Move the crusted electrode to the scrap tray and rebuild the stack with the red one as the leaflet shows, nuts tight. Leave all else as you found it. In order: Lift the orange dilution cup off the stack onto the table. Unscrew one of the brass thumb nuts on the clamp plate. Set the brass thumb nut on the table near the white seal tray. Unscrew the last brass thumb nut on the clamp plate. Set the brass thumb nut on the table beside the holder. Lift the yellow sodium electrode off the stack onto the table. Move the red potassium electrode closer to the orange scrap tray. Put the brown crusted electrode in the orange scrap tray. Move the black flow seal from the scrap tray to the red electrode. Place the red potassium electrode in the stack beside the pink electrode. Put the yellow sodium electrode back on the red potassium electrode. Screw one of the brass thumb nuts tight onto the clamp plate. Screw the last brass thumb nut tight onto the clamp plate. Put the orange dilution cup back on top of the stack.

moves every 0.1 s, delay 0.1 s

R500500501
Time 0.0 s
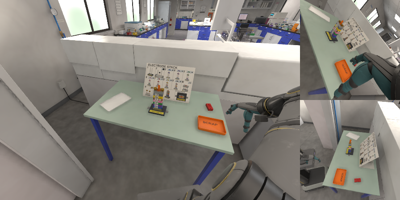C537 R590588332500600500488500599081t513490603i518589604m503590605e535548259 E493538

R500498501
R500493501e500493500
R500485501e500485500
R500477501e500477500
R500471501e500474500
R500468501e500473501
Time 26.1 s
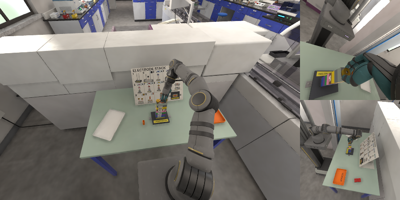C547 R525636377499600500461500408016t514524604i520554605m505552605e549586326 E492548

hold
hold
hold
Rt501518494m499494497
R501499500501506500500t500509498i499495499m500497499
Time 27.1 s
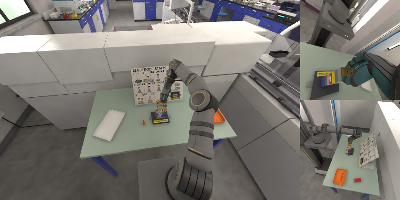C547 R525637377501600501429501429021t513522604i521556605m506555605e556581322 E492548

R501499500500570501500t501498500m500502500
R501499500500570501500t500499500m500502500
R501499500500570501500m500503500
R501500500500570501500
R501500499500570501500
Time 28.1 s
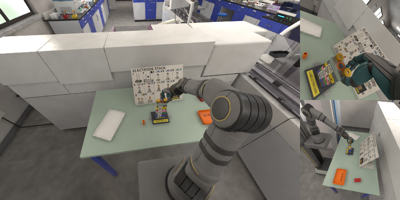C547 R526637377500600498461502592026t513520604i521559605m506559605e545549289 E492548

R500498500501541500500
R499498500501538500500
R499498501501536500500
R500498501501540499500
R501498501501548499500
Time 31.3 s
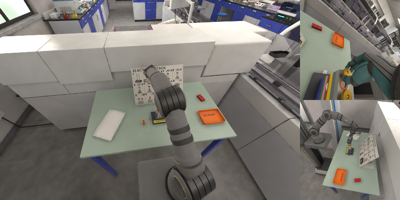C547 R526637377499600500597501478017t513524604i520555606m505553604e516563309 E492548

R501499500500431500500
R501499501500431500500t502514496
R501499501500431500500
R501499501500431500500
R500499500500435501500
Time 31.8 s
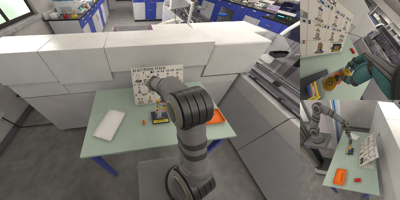C547 R526636377500600499569501572017t513524604i520554605m505553604e525550291 E492548

R500499500500445501500
R500499500500456501500
R500499501501462501500
R501500501500465501500
R501500501500465501500
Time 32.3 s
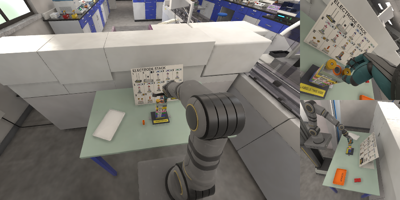C547 R526636377501600499511501599016t513525604i521555606m505553605e532547285 E492548

R501499501500466500500
R501499501500466501500
R500500501500460501500e534507513
R500499502499449502500
R499499502500438502500
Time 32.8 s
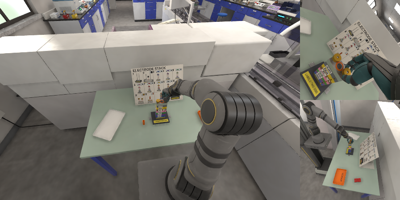C547 R526637377503600499458502591016t514525604i521555606m505553605e541548288 E492548

R499498502500433503500
R499498502500431503500
R499498501499431502500
R500499501499431501500
R500499501499431501500
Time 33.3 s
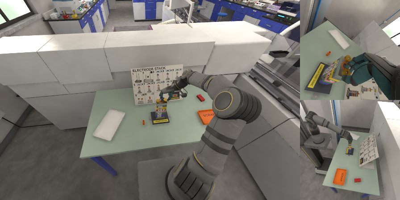C547 R525637378502600501401501514017t514524604i521554606m505553605e558560302 E492548

R500499500499431501500
R500499500499431500500t499514495
R500499500499432500500
R500499500499432499500
R500499500498444499500
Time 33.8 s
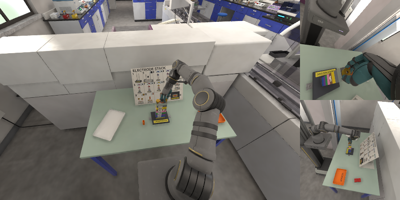C547 R525636378500600502437501422016t514525604i521555606m505553605e554579321 E492548

R500499499498465499500
Rt499512497i497489497
hold
R500499500500500500500
hold
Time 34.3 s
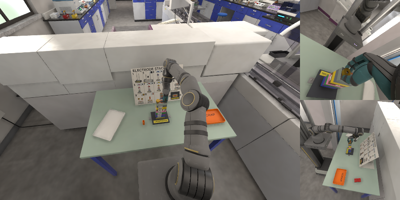C547 R525637377500600501473501404017t513524604i520555606m505553605e545586327 E492548

hold
R500499500500506500500t500507498i499495498m500497499
R500499500500518500500t500499500i500499500m500499500
R500500501500534500500i500501500m500501500
R500500501500550500500t500498500i500502500m500502500
R501500501500561501500t500498500i500502500m500503500
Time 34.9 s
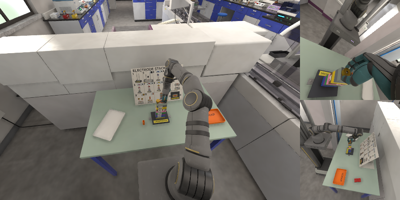C547 R525637378500600501451501413019t512523604i520556606m505554605e551582324 E492548

R502499500500567501500t500497500i500503500m500503500
R502499500500570501500t501497500i500503500m500503500
R501499500500570501500t500499500
R501499500500570501500t500499500m500502500
R501499499500570501500i500500499
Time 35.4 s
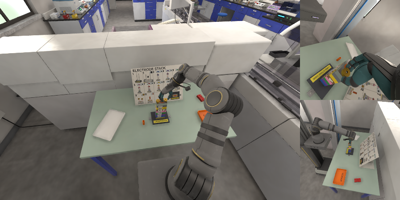C547 R525637378501600501402501483026t513520604i520560606m505558605e560568311 E492548

R502500499500570501500
R502500499500570501500i500499500
R502500499500565500500
R502500499500557500500
R501500500500550500500
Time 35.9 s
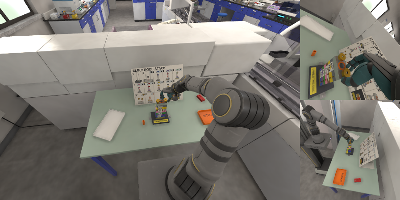C547 R526637378501600499441502581027t512519604i520559606m505559605e547550290 E492548

R501500500501544500500m501500500
R500499500501540500500
R499498500501537500500
R499498501500536500500
R500499501500539499500
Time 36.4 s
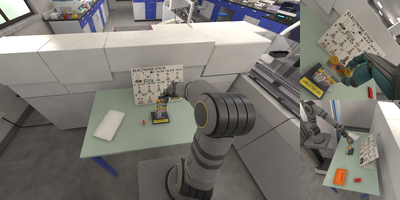C547 R526637377500600499495501600027t512519604i520559606m506559605e536547286 E492548

R501499501500547498500
R501499501501554498500
R501498502501561498500
R501498502501565498500
R500499501500568498500e467524535
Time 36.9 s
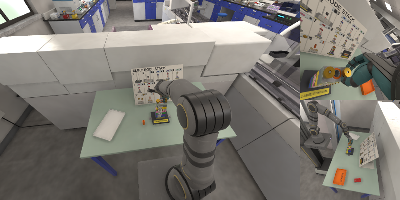C547 R526637377499600499561502579027t512519604i520559606m506559605e527549289 E492548

R500500500499569499500
R499501499499570499500
R499500499499570499500
R499501499499569499500
R499501500499569500500
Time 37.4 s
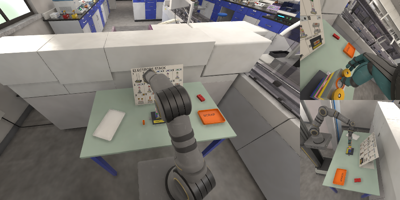C547 R526636377499600500599501489027t512519604i520559606m506559605e515561305 E492548

R499501500499568501500
R500500500499563501500
R500500500499543501500
R501500499499522501500
R500500499499507501500
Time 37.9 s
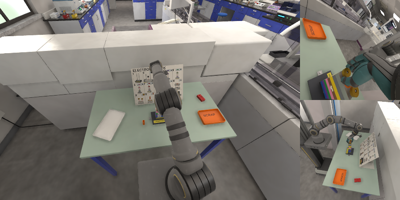C547 R525636377500600501547501412027t512519604i520559606m506559605e517579322 E492548

hold
hold
R501500500499499500500t500503500i500495499m500497500
R501500500499498500500t500505500i500494499m500495500
R501500500499494499500i500494500
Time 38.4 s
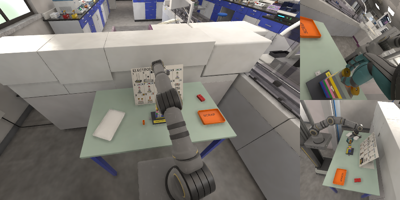C547 R525636377499600500545501410026t512520604i520558606m506558605e518579322 E492548

R500500500500486499500t500504500i500501500m500496500
R500500500500475500500i500499499m500499499
R500500500500459500500t501508498i499496499m499497499
R501499500500444500500t501511497i499493498m499495498
R501499500500435500500t500508498i499494499m500496499
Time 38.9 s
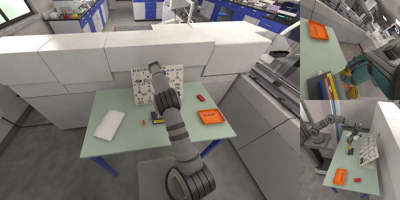C547 R525636377500600500566500425019t513524605i520556605m506555605e515575319 E492548

R502499500500432500500t500509497m500496498
R502499500500431500500t500511497i499494498m500495498
R501499500500431500500t500513496i499494498
R501499500500431500500
R501499500501431500500t501515495i499493498m500494498
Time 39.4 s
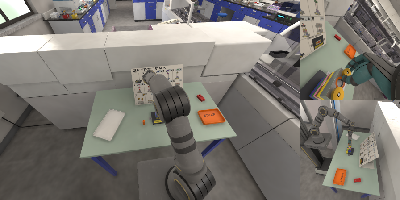C547 R526636377500600499599500515018t513524604i520554605m505554604e516558301 E492548

R501499500501431500500t501514496
R501499500501434500500
R501499501500444500500
R501499501500455501500
R501500501500463501500
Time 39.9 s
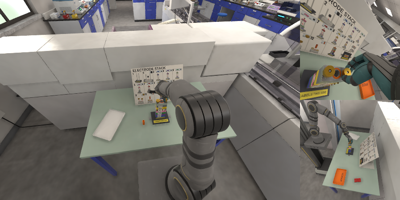C547 R526636377501600500541500591017t513525604i520555605m505554605e527548286 E492548

R501500501500466501500
R501500501500467500500
R501500501500467500500
R501499501500467500500
R501499501500465500500t499513496i499492498e528504509
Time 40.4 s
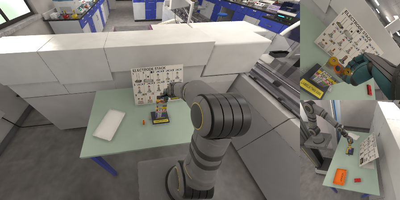C547 R526637377501600500485500599017t513525604i520555605m505554605e537548286 E492548

R500500501500456500500
R500499502500444501500
R500499502500435502500
R500499502500431502500
R500499502500430501500
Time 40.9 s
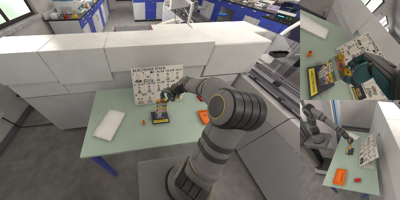C547 R526637378501600500429501570017t512524604i520554605m505553605e549552293 E492548

R500500501500430501500
R500500501500430500500
R500500501500430500500m500496499
R500500501500431499500
R500500500499431499500
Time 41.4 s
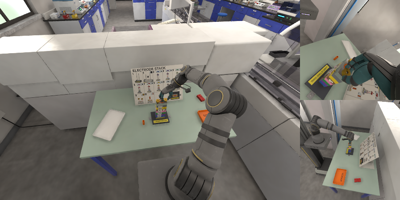C547 R525636378499600501403499475017t513524604i520554605m505553605e558569312 E492548

R500501500499431498500
R500501500499433498500
R500500500499451498500
hold
R500500499
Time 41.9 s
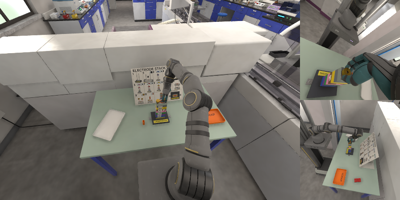C547 R525636378498600500470499405017t513525604i520555605m505554605e544586327 E492548

hold
hold
R500500500500501499500t499511497i499493498
R500500500500510499500t500504499i499498499m500498499
R500500500500523500500t500499500i500501500m500501500
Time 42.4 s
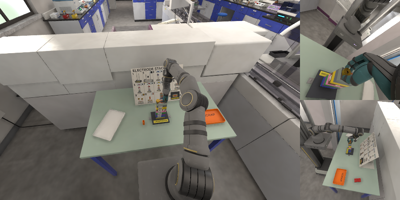C547 R525636377499600500472499404017t513524604i521555605m505553605e544586327 E492548

R500500500500540500500t500499500i500501500m500502500
R501500501500555500500t500499500i500502500m500502500
R502500500500564500500t500498500i500502500m500503500
R502499500500569500500t501497500i500503500m500503500
R502499500500570501500
